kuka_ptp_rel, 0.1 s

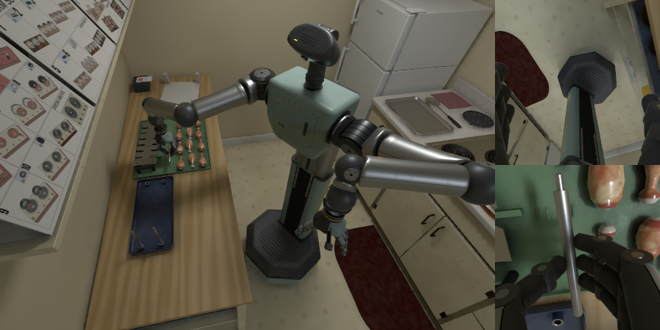R joints 82 11 105 76 77 0 34, 419 -587 83, -8 4 -100, -85 52 9, 7, tips 0 -19 144, 23 5 146, 0 5 146, -23 6 146. L joints 156 67 -140 138 -84 24 -90, 354 340 332, 0 0 -100, 48 -88 -1, 126, tips 0 76 145, 23 -74 147, 0 -74 147, -23 -74 147. Torso joints 869. Base. Camera 800 462 1106, -46 -49 -74, -74 67 1

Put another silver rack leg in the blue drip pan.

R: PTP_REL {A1 -1.44, A2 -0.41, A3 -2.68, A4 -0.12, A5 2.27, A6 -2.31, A7 0.60}
R: GRIP(0.0)
L: PTP_REL {A1 0.18, A2 -0.02, A3 0.08, A4 -0.04, A5 -0.14, A6 0.23, A7 -0.06}
SET_torso({t1 -1.3})
